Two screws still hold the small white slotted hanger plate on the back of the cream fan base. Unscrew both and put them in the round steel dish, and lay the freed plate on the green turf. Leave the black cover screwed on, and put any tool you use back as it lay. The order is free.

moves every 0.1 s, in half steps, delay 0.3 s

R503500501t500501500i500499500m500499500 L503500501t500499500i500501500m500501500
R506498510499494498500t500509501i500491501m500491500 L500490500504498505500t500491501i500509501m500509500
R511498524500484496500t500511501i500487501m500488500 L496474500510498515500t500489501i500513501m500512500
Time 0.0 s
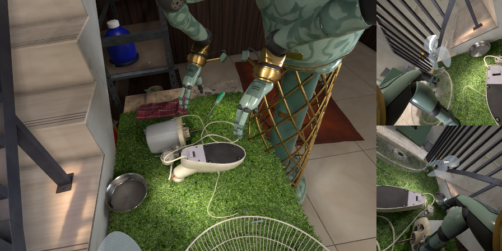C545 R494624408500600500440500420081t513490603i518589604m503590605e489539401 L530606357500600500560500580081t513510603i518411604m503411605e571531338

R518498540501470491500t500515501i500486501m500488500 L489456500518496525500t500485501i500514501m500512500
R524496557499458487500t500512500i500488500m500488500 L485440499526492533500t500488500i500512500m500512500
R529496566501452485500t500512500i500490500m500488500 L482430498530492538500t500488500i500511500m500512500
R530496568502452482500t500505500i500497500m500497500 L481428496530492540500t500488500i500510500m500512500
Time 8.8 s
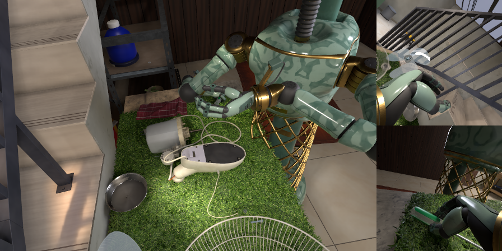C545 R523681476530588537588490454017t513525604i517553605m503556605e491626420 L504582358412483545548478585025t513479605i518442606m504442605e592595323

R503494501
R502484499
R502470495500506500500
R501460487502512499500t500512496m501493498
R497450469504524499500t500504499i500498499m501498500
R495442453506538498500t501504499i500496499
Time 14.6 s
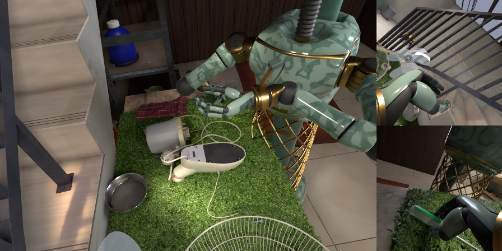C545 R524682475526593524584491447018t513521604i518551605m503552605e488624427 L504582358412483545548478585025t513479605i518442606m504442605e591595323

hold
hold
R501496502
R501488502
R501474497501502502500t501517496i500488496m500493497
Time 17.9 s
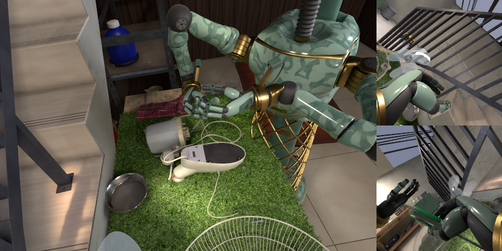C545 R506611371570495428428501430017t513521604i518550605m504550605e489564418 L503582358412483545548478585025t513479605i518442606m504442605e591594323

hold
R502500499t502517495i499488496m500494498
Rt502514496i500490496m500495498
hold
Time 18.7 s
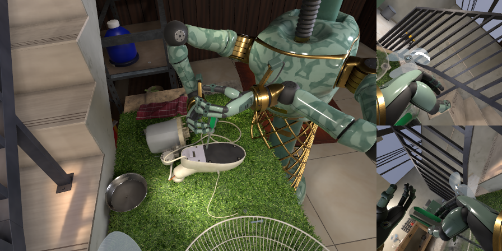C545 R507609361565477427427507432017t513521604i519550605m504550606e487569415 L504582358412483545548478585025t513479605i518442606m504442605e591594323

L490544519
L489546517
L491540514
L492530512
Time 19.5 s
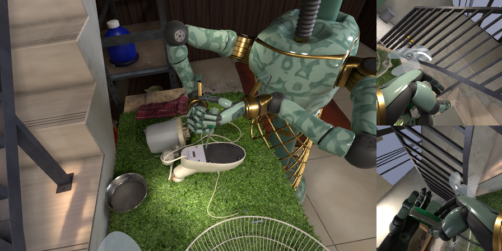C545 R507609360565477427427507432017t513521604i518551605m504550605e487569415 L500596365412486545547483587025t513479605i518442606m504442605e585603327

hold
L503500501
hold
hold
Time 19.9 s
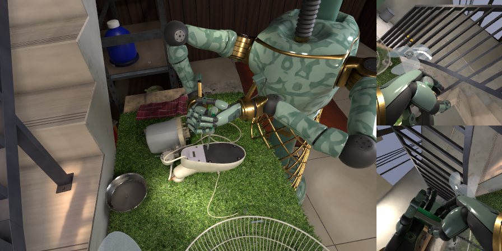C545 R507609360565477427427507432017t513521604i518551605m504550606e487569415 L498597365412486545547483587025t513479605i518442606m504442605e584604328

hold
hold
L505498502
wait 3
Lt504499500i500497500m500499500
Lt523489498i501485500m500490502
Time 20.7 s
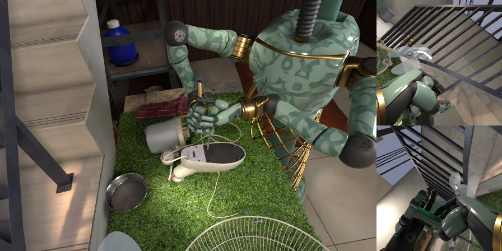C545 R507609360565477427427507432017t513521604i518551605m504550606e487569415 L499597366412486545547483587025t513479605i518442606m504442605e584604328

Lt539472488i503461493m500471503
Lt540456474i504447481m500445492
Lt520448463i503457480m500445484
Lt499456466i502475483m500458479
Lt486469476i501489490m500480485
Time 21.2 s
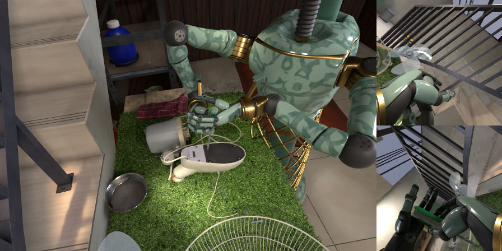C545 R507609360565477427427507432017t513521604i518551605m504550606e487569415 L499597366412486545547483587034t550458596i520408601m503415609e584604328

Ri499489496m500497499 Lt491485488i500501501m500493494
Lt497500502i499532515m500518511
Lt496513514i496571504m501567514
Lt487522521i496577470m501590482
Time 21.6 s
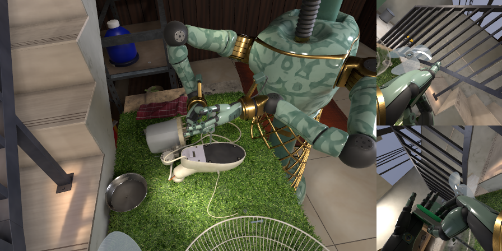C545 R507610361564478427426507433017t515521604i518552606m503549605e487569415 L499596366412487545546483587024t553415561i522383584m503374589e584603328

Lt476525519i497551455m501571452
Lt480519512
Lt487511505i500501484
Lt491504500i500499493
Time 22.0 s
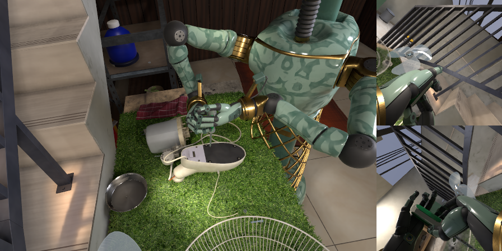C545 R507609360565477427427507433017t514521604i518551605m503550606e487569415 L499597366412487545547483587000t542433581i518464569m504462581e584604328

Lt498503500i500498494m500499496
Lt498496501m500498495
Lt501495500i499498494m500498494
Lt500495499i499499494m500498493
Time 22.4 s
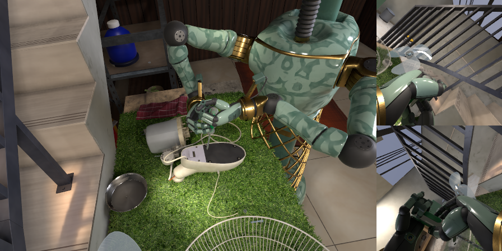C545 R507609360565477427426507433017t512521604i518551605m503550606e487569415 L499597366412486545547482587000t527444585i517467557m505467556e584604328

Rt503515496m500495497 Lt500496498i499499493m500498493
Rt503517495i499488495m500494497 Li500500492
Rt504519494i499486495 Li501500492
Rt504521494
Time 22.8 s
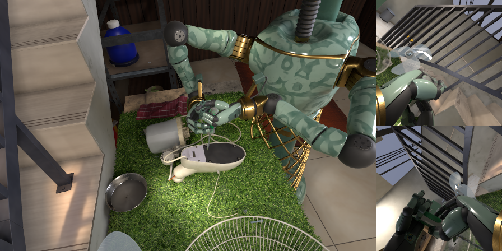C545 R507609360565477427426507433017t512521604i518551605m503550606e487569415 L498597366412486545546482587000t529443587i516467556m504467554e584604328

hold
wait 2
Rt502511498i500493498m500497499
Rt500499500i500499500m500499500
Rt500499500i500502500m500502500
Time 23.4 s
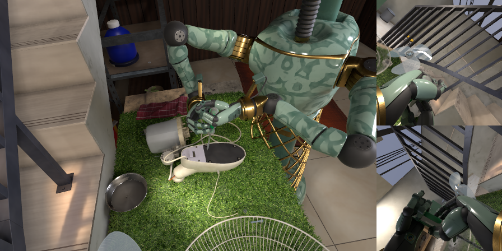C545 R507609360564477427426507433017t511521604i517550605m503550605e487569415 L498597366412486544546482587000t530443587i517467556m504468553e584604328

Rt500498500i500503500m500503500
Rt501498500i500504500m500504500
Rt501494499i500510500m500510499
Rt502491499i500512500m500513499
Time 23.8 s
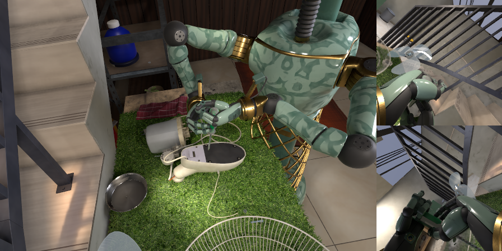C545 R507609360565477427426507433022t511517605i518552605m503552606e487569415 L499597366412486545547482587000t530443587i517467555m504468552e584604328

Rt501494500m501511500
Rt501499500
Rt500503500
hold
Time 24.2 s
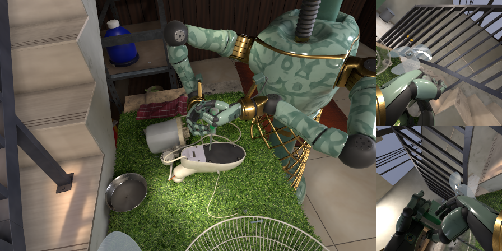C545 R507609360565477427427507432041t512510604i518563605m503564605e487569415 L499597366412486545547483587000t530443587i517467555m504468552e584604328

Rt500502500
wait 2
R495498510 L509500495498502501500
R482494526499500503500 L520498484498504501500
R482498537500496517500 L524498484496512501500
R494512541499490537500 L519502495493526505500
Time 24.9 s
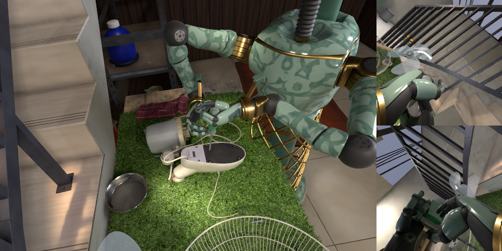C545 R507609361565477427427507432040t512513604i518565605m504566605e487568416 L499597365412486545547483587000t530443587i517468555m504468552e585604327

R506524538498486550500 L516506502491534505500
R515528533497484555500 L514506508491536505500
R520528529497484555500 L512506510490538506500
R523530526499484554500 L511506511489538504500
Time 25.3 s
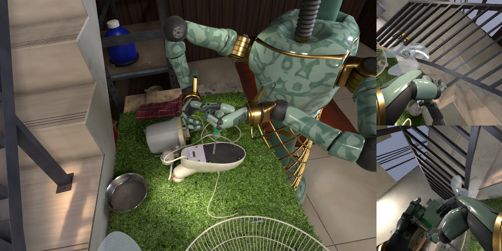C545 R504611369571490431430493429040t512513604i518565605m504566605e487567419 L503597364419486558559487580000t530443587i517468555m504468552e594603323

R523530521499484554500 L509508514491538504500
R522532519497484555500 L508508514491540505500
R523534515497484555500 L508508514490538506500
R521534511497484555500 L510506515489538504500
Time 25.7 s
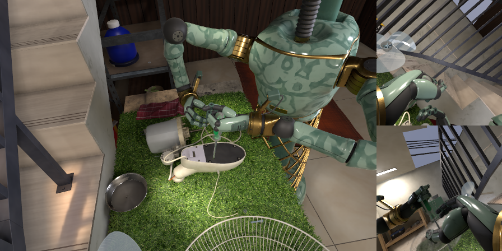C545 R508619375577521440448466422040t512513604i518565605m504566605e487567417 L505599366439489579580495560000t530443587i517468555m504468552e599606323

R523534509499484554500 L508506516489538504500
R521536505499484554500 L508506516491538505500
R520538503498484556500 L509506518491538505500
R522540500498486556500 L507506519490538506500
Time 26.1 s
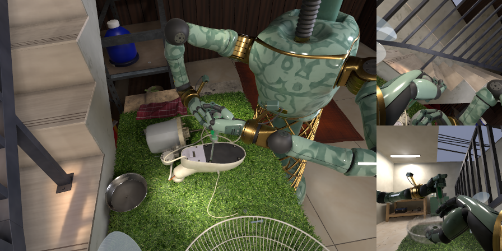C545 R512627378568551448476449418040t512513604i518565605m504566605e489567413 L507601370465494594594502535000t530443587i517468555m504468552e597611325

R521540498499486554500 L507506519490538506500
R521542498499484554500 L507506519490538506500
R521542498497484555500 L507506519490538506500
R520542497497484555500e519512461 L509506518489538504500
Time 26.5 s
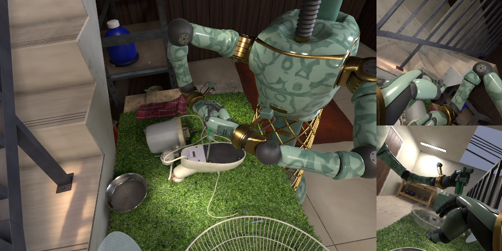C545 R516637379547576454508445417040t512513604i518565605m504566605e492566408 L509603374494500600600508506000t530443587i517468555m504468552e588612328

R520538497499486548500 L508504516491534504500
R516530498500488539500 L507504512493526505500
R511518500499492524500 L506502510494516502500
hold
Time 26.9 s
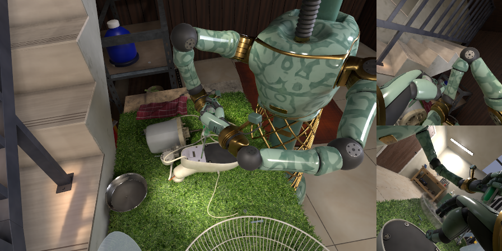C545 R519647378518589457539454421040t512513604i518565605m504566605e495568401 L511604377522508597597511477000t530443587i517468555m504468552e577608334

R503500501501500502500
hold
hold
R501506502497502499500t500508500i500492500m500491500 L503504503
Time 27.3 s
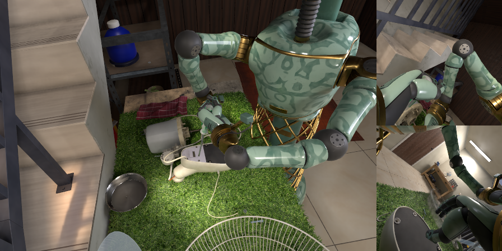C545 R520650378507590458549460423040t512513604i518565605m504566605e497569398 L512605378532511594594511467000t530443587i517468555m504468552e574607336

R499514503495504498500t500512500i500488500m500488500 L504510505501502502500
R497522503493508498500i500488500m500487500 L504516505
R498528505492508497500t500510500i500494500m500494500 L504518505502502499500
R500526504492506497500t500503501i500495500m500495500 L505518507
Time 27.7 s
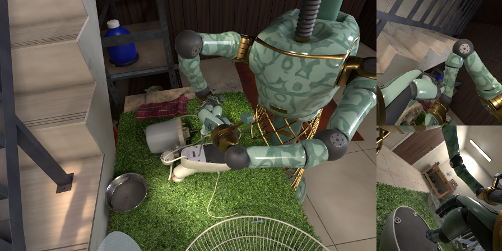C545 R520651378507590457548459423033t512516604i518562605m504562606e495572399 L512606379532511594594511467000t530443587i517468555m504468552e573608336

R499520503493506498500t500502500 L505516507500502500500
R499516503t500499500i500498500m500498500 L504512505
R501514502497502499500t501507498i500495499m500496499 L503510503
R500512500t500502500i500499500m500499500 L505510502
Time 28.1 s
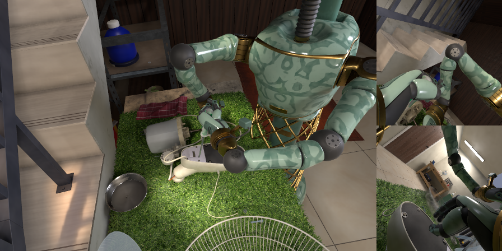C545 R519657378507587451543453423014t513526605i518552606m504552606e490582400 L512610380534509594593511466000t530443587i517468555m504468552e573610338

R500510500t500505499i500496499m500498499 L504508500
R503506501t500499501i500501500m500501500 L503504501
R503504501 L503502503
hold
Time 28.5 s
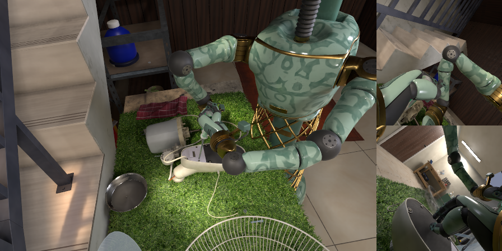C545 R518660378507586449541451423007t513529604i518549605m504549605e489585401 L512612380534510594593511465000t530443587i517468555m504468552e572610338

Rt500496501 L504500500
hold
Rt500495501
R500504500
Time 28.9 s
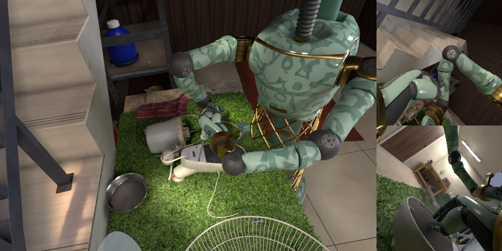C545 R518660379506586449541452423006t513531604i518550605m504550605e489586401 L512613380534510594593511465000t530443587i517468555m504468552e572611339

R500506500t500494501
R500508500t499493502
R502508499
R502510499t499491503
Rt499490503
Rt499487503
